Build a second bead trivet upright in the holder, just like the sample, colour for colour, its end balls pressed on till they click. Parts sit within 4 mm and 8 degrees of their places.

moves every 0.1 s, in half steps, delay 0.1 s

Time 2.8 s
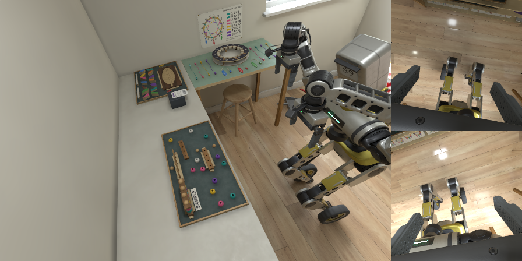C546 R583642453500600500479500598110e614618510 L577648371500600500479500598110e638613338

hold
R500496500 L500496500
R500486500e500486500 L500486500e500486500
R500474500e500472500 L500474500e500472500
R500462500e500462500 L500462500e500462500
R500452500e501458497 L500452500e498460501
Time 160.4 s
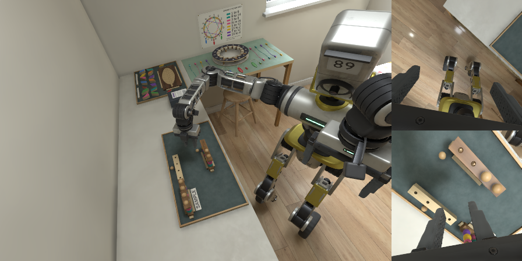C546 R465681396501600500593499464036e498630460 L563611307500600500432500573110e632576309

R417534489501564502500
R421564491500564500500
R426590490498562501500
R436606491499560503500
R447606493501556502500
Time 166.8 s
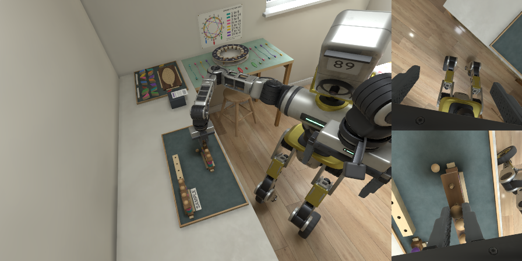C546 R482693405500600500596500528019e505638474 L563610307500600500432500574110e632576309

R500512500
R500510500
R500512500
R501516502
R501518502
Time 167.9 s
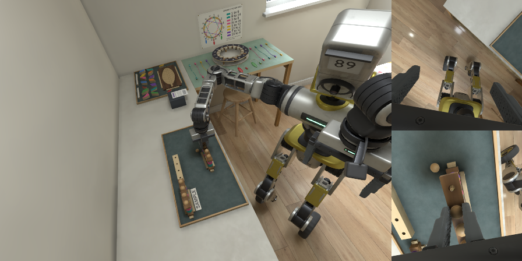C546 R482697405499600500596501528018e505638474 L563611307500600500432500574110e632576309

R502500503502500499518
hold
hold
hold
hold
hold
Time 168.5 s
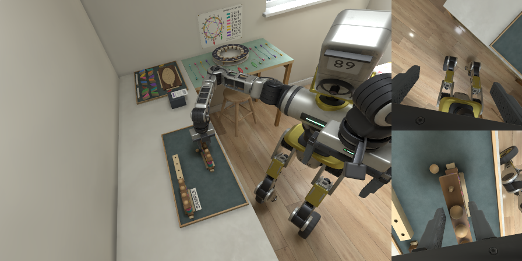C546 R483697406500600501596500528036e505638474 L563610307500600500432500574110e632576309

R500484500
R498464501499496498500
R493436505500484500500
R488418511500472500500
R481422518500460500500
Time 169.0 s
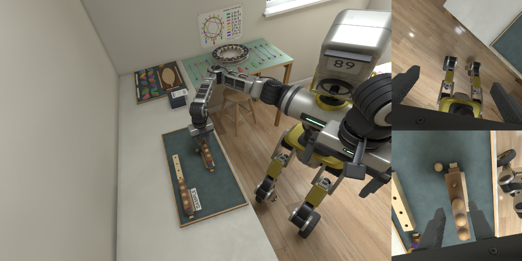C546 R482690406500600500595500532036e506637474 L563611307500600500432500574110e632576309

R474442522500450500500
R469476529500444500500
R465508531500442500500
R466544533500440500500
R469572529500442500500
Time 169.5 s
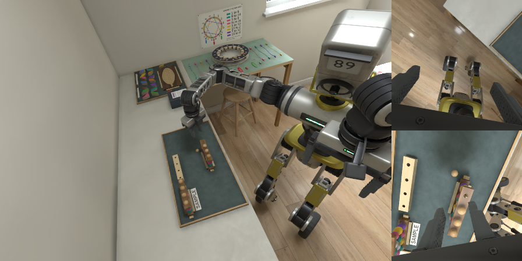C546 R474679413500600499567500575036e507637476 L563611307500600500432500574110e632576309

R474592522501448502500
R482600517501458502500
R490598510500472500500
R495590506500486500500
R497568502
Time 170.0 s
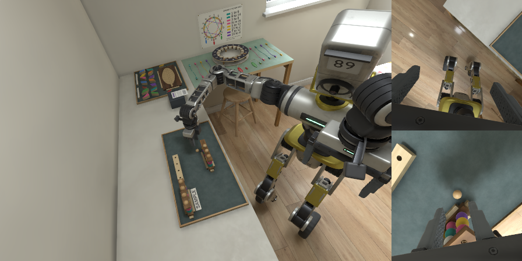C546 R469704418501600500534500594036e508640478 L563610307500600500432500574110e632576309

R500544500
R500520500
hold
hold
R500500500500498500500
hold
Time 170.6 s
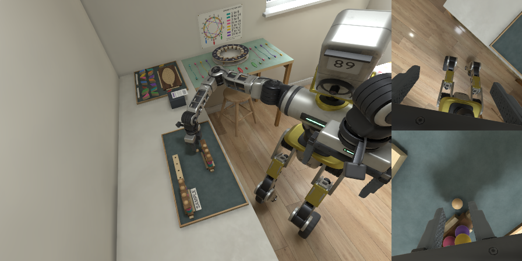C546 R469712418500600500533500594036e508641476 L563611307500600500432500574110e632576309

R500500500500500500500
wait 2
R502516499
R501530497
R499536498
R500534500
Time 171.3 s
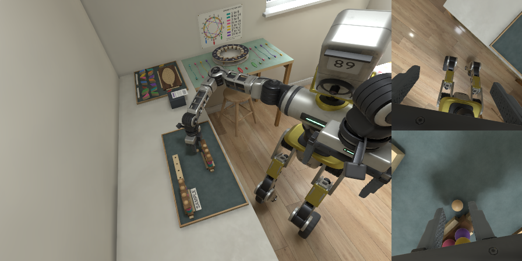C546 R469716418500600500533500594036e507641476 L563611307500600500432500574110e632576309

R501526502
R500516500
hold
hold
hold
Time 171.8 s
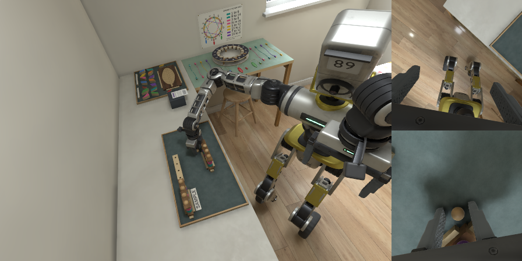C546 R469721418500600500533500594036e506642474 L563611307500600500432500574110e632576309

R500500500500500500473
hold
hold
hold
hold
hold
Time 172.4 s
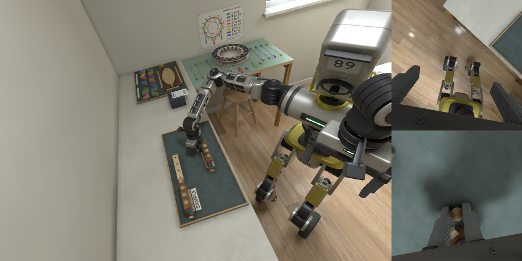C546 R469721418500600500533500594018e506642474 L563611307500600500432500574110e632576309

R500482500
R500462500
R500434500
R500412500
R500398500
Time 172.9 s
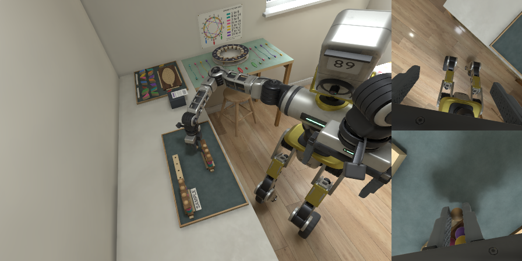C546 R469714418500600500533500594018e507641476 L563611307500600500432500574110e632576309

R500396500
R502406499500508500500
R506422498500516500500
R511452498502532499500
R517478496502544499500
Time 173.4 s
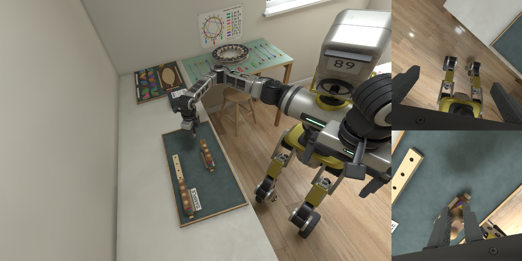C546 R469688418500600500538500592018e509639478 L563611307500600500432500574110e632576309

R523494494500554500500
R527498494500558500500
R529500492499560498500
R527502494499560498500
R523508494500556500500
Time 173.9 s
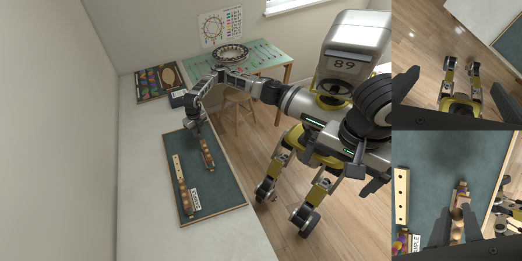C546 R476685416500600500581500559018e510639479 L563611307500600500432500574110e632576309

R518512495500550500500
R514522495500538500500
R509526499500524500500
R504520499500512500500
hold
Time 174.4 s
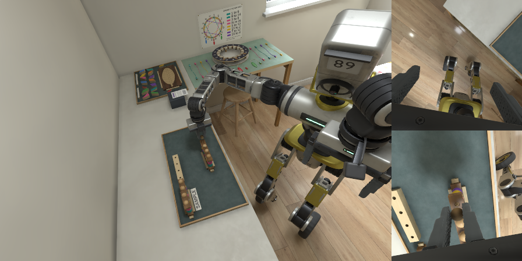C546 R480690415500600500596500528018e511640480 L563611307500600500432500574110e632576309

R500500500
hold
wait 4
R499502498
R501506497
R499510496
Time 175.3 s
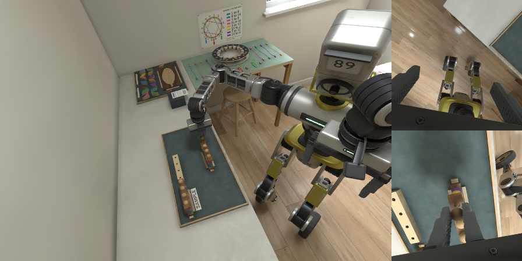C546 R480690415500600500596500527018e511640480 L563611307500600500432500574110e632576309

R501512497
R500512500
R500512500
R500510500
R500510500
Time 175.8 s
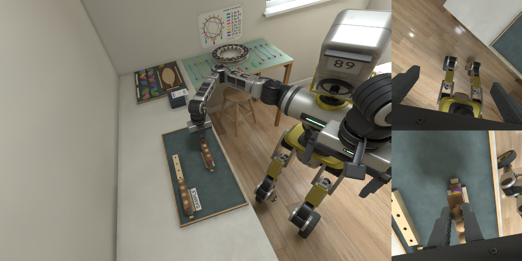C546 R480693415500600500596500527018e511640480 L563611307500600500432500574110e632576309

R500512500
R500512500
R500512500
R500514500
R501518502
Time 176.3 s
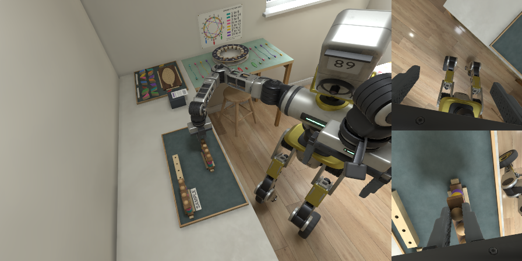C546 R480696414500600500596500527018e511640480 L563610307500600500432500574110e632576309

R499520503
R499520503
hold
R501512502
hold
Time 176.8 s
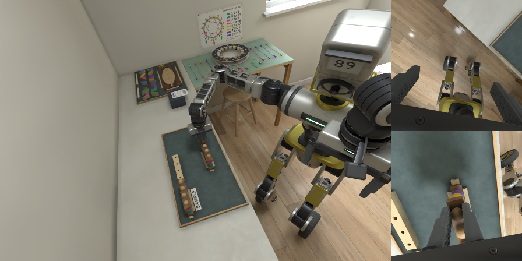C546 R480697414500600500596500527018e510640480 L563611307500600500432500574110e632576309

hold
R501506502
R501500502502500499518
hold
R500500500
hold
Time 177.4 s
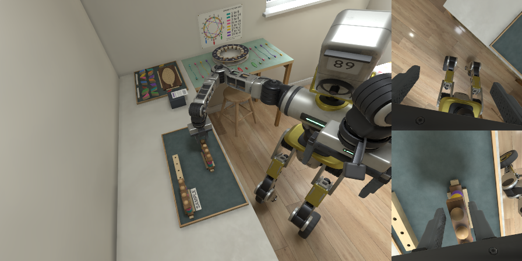C546 R480697415500600500596500527036e510640480 L563611307500600500432500574110e632576309

hold
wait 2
R500486500
R500470500
R500446500
R502424499
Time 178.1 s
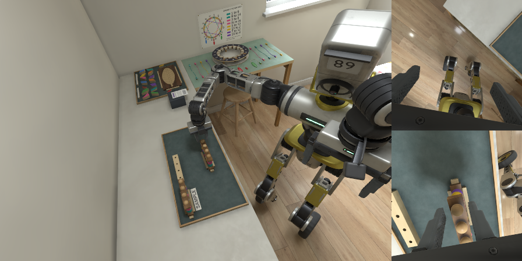C546 R480693415500600500596500527036e510640480 L563611307500600500432500574110e632576309

R509412499
R521414498500500500500
R540430495
R553450493
R549472493
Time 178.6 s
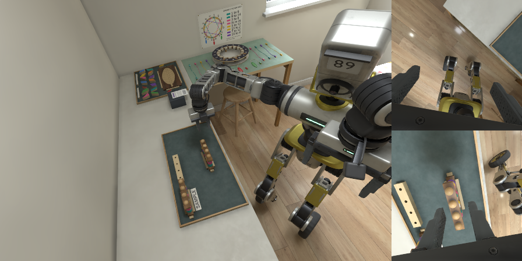C546 R485673414500600500596500527036e509638479 L563611307500600500432500574110e632576309

R534490496
R516500499
R506502498
hold
R500500500
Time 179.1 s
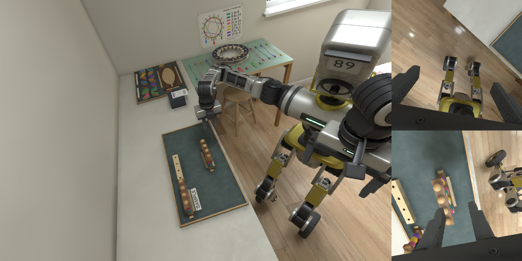C546 R492670413500600500596500527036e510638479 L563611307500600500432500574110e632576309

hold
hold
hold
hold
hold
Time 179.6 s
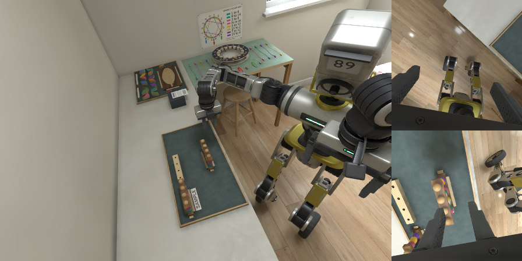C546 R492670413500600500596500527036e510638479 L563611307500600500432500574110e632576309

hold
hold
hold
hold
hold
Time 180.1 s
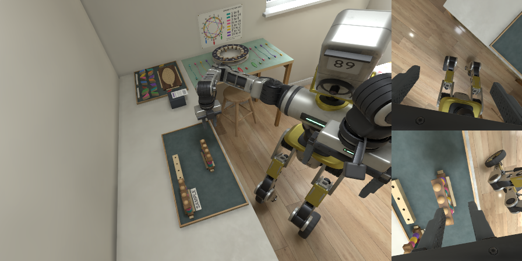C546 R492670413500600500596500527036e510638479 L563611307500600500432500574110e632576309

done
